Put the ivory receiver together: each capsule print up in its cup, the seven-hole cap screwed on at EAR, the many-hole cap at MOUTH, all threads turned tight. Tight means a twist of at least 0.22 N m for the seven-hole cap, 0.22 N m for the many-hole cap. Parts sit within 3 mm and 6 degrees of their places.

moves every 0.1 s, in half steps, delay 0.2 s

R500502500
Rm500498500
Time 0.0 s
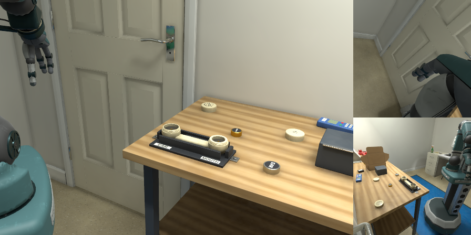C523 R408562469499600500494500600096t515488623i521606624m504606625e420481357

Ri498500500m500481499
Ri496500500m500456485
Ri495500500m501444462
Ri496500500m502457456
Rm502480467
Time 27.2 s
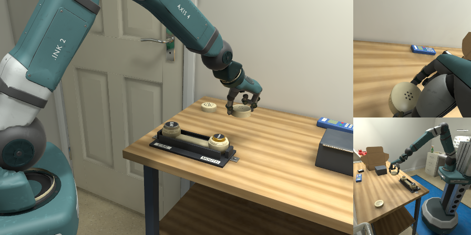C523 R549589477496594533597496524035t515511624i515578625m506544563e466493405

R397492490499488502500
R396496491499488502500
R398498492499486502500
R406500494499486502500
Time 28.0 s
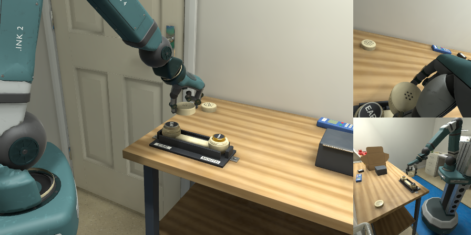C523 R506585471490595531591496541035t515511624i515578625m506544563e441481391

R487502502
hold
hold
hold
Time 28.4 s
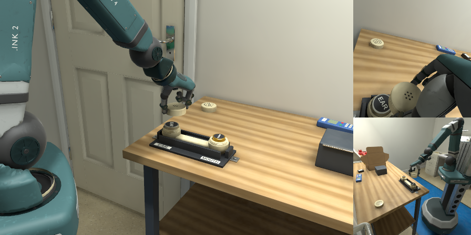C523 R501585470489595531590496544035t515511624i515578625m506544563e438481388

hold
R496516516500496500500
R492528532500492500500
R490538540500492500500
R488542536500492500500
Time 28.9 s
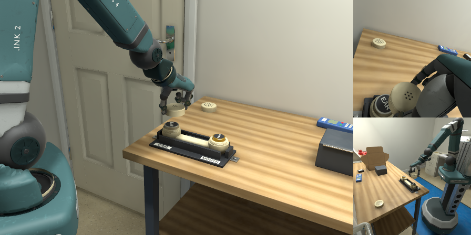C523 R501587473488595530589496545035t515511624i515578625m506544563e439481390

R490542524
R496540512
R498532504
R497526501
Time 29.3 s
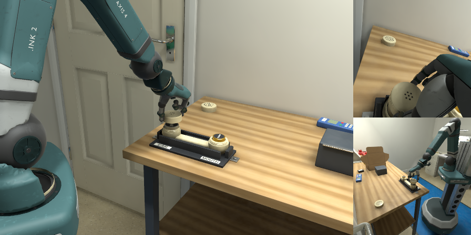C523 R499596479487595529587497550035t515511624i515578625m506544563e445484398

R498524499
R500522500
R500514500500500500500
hold
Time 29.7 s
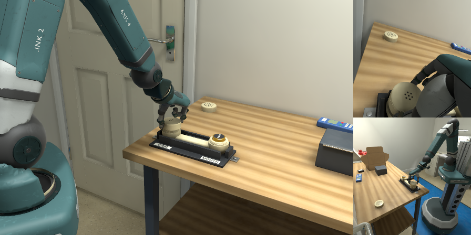C523 R498601479487595530587497550036t515511624i515578625m506544563e448485402

hold
Rt501511499i501490499
R502502501498498499500t500504500i500497500
R501498503492488494500t500499500i500501500
R501494503484478487500t500497500i500503500
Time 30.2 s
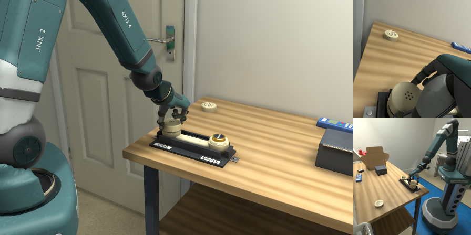C523 R498602479487595529587497550036t515511624i515578625m506544563e448486403

R498480504481472485500t500495500i500505500
R495466502481470485500t500490500i501513500m500499505
R478470486481472488500t500491500i500511500m500499507
R458484472485474490500t500497500i500507500m500499507
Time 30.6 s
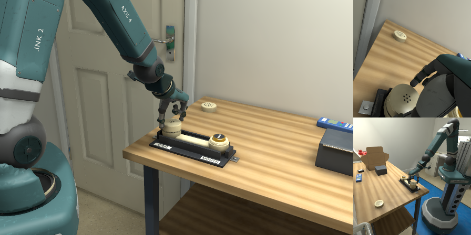C523 R499600480490598518579496562041t515507624i515581625m506544563e447485402

R447498463488478492500i500501500m500500506
R447510463490480493500m500500504
R471516487492482494500
R497518514491484495500m500500502
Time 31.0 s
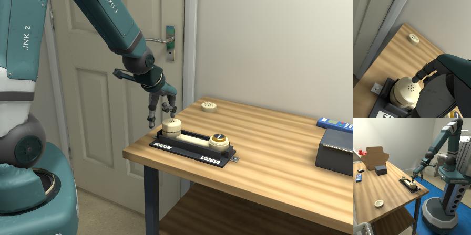C523 R490596473497600505563498577051t515501625i515592625m506543572e441482395

R516518522
R524516515497500501500
R529516506497504501500
R529516497496506503500i501502500
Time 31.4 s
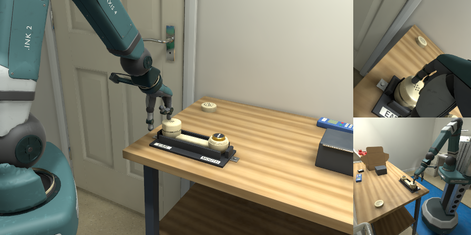C523 R490597474501600501556499583050t515501625i514590625m506543574e442483396

R525516486496508503500
R521516477496508503500
R516514470496508503500t500501500
R507514465i499500500
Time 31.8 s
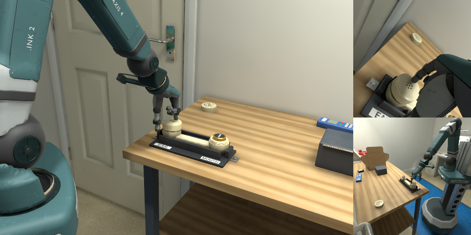C523 R495598474501600501559498581051t515501625i516591625m506543574e444483398

R499514463496504503500
R489514465i498496501
R483512473i498494501
R475512478495498504500i499491502
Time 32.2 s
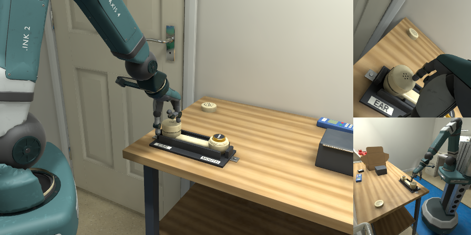C523 R495598467502600502562497578053t515502625i516597624m506543574e442482395

R472512490495496504500i501488502
R470510500495494504500i503487502
R471512512495492504500i504486502
R476514521495492504500i505488502
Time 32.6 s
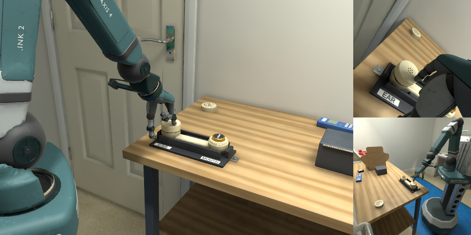C523 R490598464502600502561498579053t515502625i511597624m506543574e440481392

R483514529495492504500i505491501
R490516533495494504500i505494501
R501516532495496504500
R509516530i503499501
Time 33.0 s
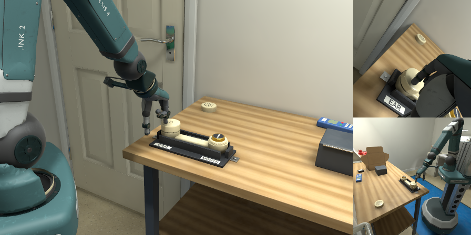C523 R487598468502600502557497582048t515502625i514587626m506543574e439481392

R518518523495500504500i502501500
R523518516495504504500i502505500
R527518505495506504500i501507500
R528518494496506503500i500508500
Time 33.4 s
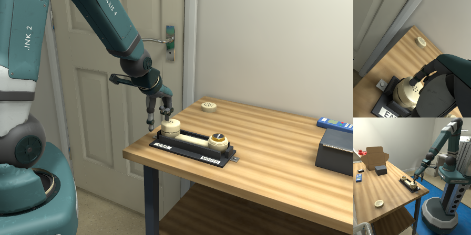C523 R490598474501600502556498583045t515502625i517582626m506543574e442483397

R527518483496506503500i500507500
R522516475496508503500
R517516468495508504500i499505500
R509516464494506503500
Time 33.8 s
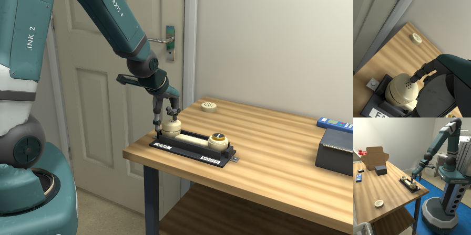C523 R495598473501600502560498580049t515502625i519590626m506543574e444483398

R499514463
R491514466i497497500
R483514471i496494500
R477512479496498503500i496490501
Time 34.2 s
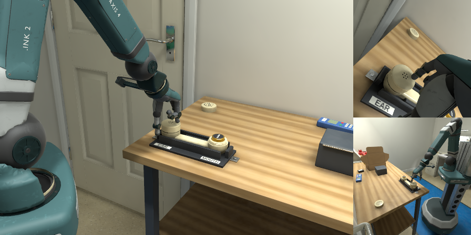C523 R495598467501600501562498579054t515502625i518599625m506543574e442482395

R472512488496496503500i498487502
R471512499495494504500i500487502
R474512511495492504500i502486502
R476512521495492504500i504487502
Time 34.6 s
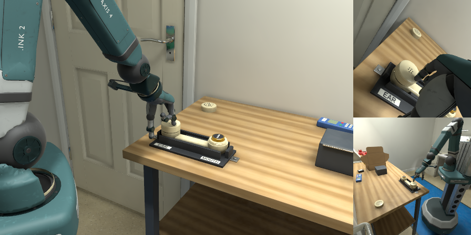C523 R490599464502600502560498580053t515502625i511598624m506543574e440482392

R483514529495494504500i504490501
R491516534495494504500i504493501
R501516532i504496501
R509518530i504499501
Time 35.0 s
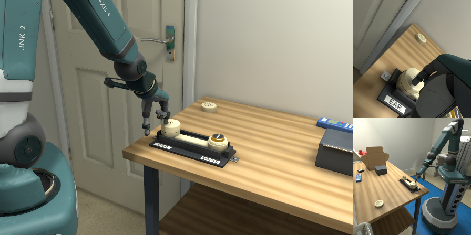C523 R487598469502600502557498582047t515502625i513586625m506543574e439482393

R518518523i503502501
R524518515495504504500i502506501
R527518505495506504500i501508500
R528520494496506503500i500509500
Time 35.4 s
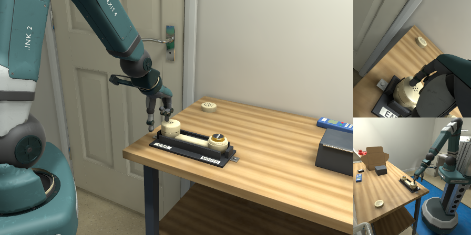C523 R490598474502600502556498583045t515502625i516581626m506543574e442483397

R525518482496508503500i499507499
R522518475495508504500i499507500
R516516470494506503500
R509516466495506502500i498504500
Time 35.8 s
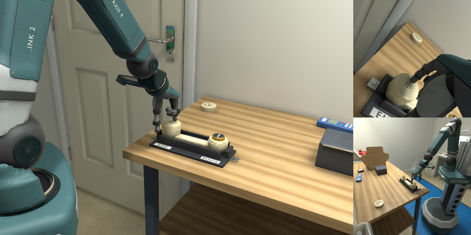C523 R495598473501600502560498580049t515502625i518590626m506543574e444483398

R500516466i498501499
R492514467
R485512472495502504500i497494500
R479512480495498504500i498490501
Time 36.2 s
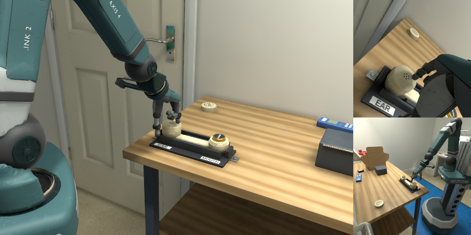C523 R495599468502600502562497579054t515502625i517599624m506543574e443483395

R473510491496496503500i499487502
R470510500496494503500i501486502
R474510511495492504500i503486502
R477512518495492504500i503487502
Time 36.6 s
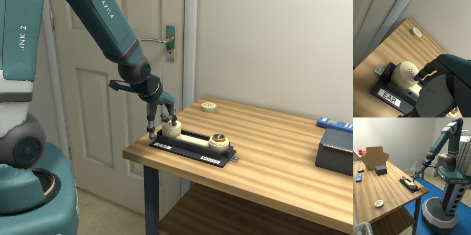C523 R491599465502600502560498580053t515502625i512598624m506543574e440482393

R484512526496494503500i504489502
R492514529495496504500i505491502
R500514531495496504500
R508516529i505498501
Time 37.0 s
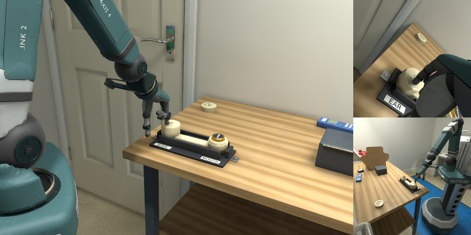C523 R488599469502600502557498582048t515502625i512587625m506543574e440482393

R514516525496500503500i505504501
R518518518496502503500i504510501
R520514510496504503500i503515501
R520512501496506503500i501521500
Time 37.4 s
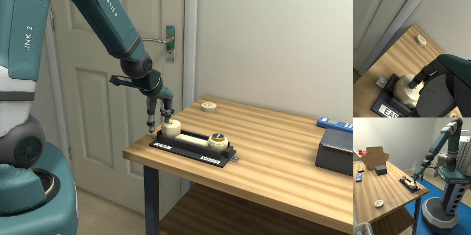C523 R491598473502600501556498583041t515502625i517574625m506543574e442483397

R521508495496506503500i501523499
R521502495i501522498
R524496519i500514498
R524490542499500502500i496500500
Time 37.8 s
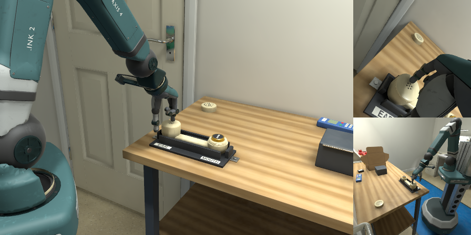C523 R494598473501600500559499581050t515503625i519592626m506543574e443483398

R515492532i496493501
R506498510i496491501
hold
hold
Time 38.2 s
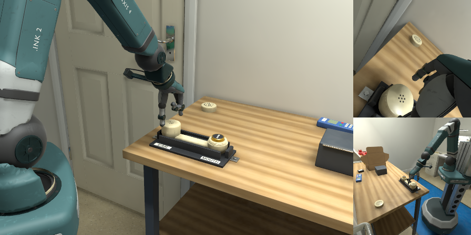C523 R498597479500600499559501581052t515502625i516595625m506543574e446485401

R499518502t500504500i500496500
R498530504500498500500
R498532504t500504500i500496500
R497526501t500504500i500496500
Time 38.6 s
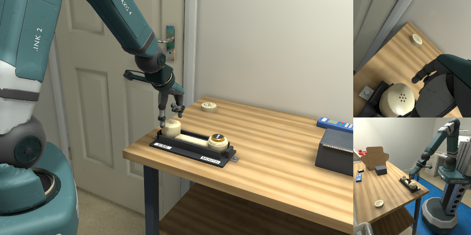C523 R498598479500600500559500581049t515503625i515591626m506543574e446485402

R498516499t500504500i500496500
Ri500496500
Rt500503500i500495500
Rt500503500
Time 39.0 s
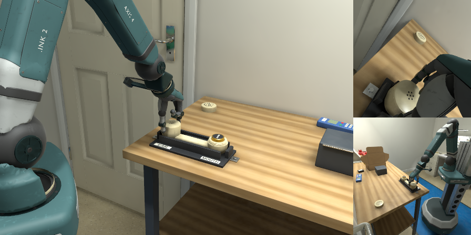C523 R497603480500600499558501581041t515508625i515586625m506543574e448486405

Rt500503500i500495500
Rt500503500i500501500
Rt501501500i501498500
Rt501507499i501492499m500500498
Rt501513499i501485498m500500497
Rt501515498i501484498
Rt501515498m500500501
Rt500501500i500499500m500500504
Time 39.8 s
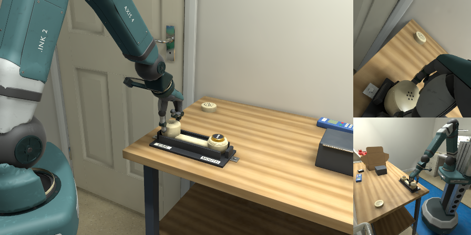C523 R497603480500600499558501581034t515512624i515580625m506543572e448486405

Rt500495500i501505500m500501505
Rt495495500i505505500m500501504
Rt488498500i513502500m500501503
Rt481503500i518497500
Rt482507500i518493500m500501502
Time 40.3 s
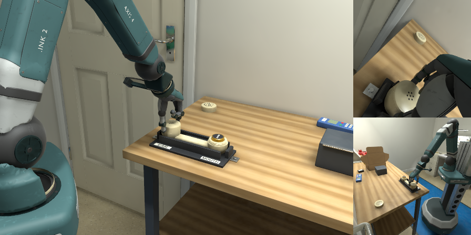C523 R497603480500600499558501581039t514509624i516584625m506544577e448486405

Rt490510500i510491500
Rt501515501i500487499m500500502
Rt509519501i493482498
Rt513515501i491485498
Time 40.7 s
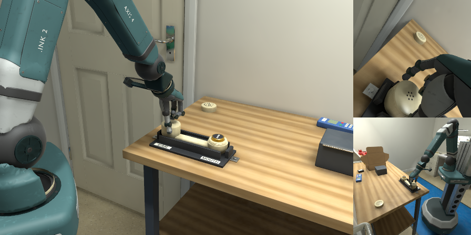C523 R497603480500600499558501581033t494513624i537578625m506545579e448486405

Rt513513500i491486497
Rt514512500i491486497m500501501
Rt515512499i490486497
Rt516513499i489486497
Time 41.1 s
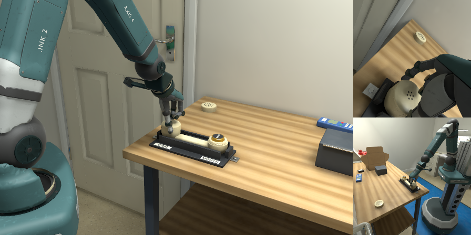C523 R497603480500600500558501581026t497519625i534575626m506544580e448486405

Rt518514498i489486497
Rt518515498i489485497
Rt518516497i490485497
R505502496t517517497i492484497
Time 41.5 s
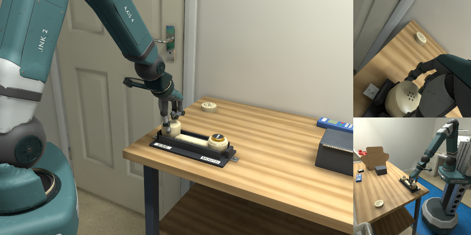C523 R497603480500600500558500582031t500516624i528577626m506545581e448486405

R505502496500502500500t511499500i492502500
Rt509497500i494504500
Rt507495500i496506500
Rt499495500i501504500
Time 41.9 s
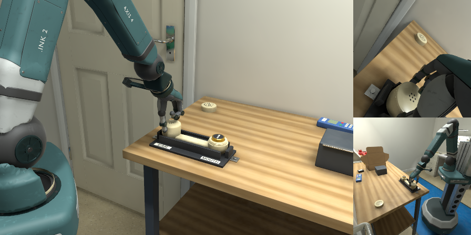C523 R497603480500600500557500582035t511512624i516580626m506545581e448486405

R504502497t490497500i510502500
Rt481502500i518497500
Rt478507500i522493500
Rt484509500i515492500
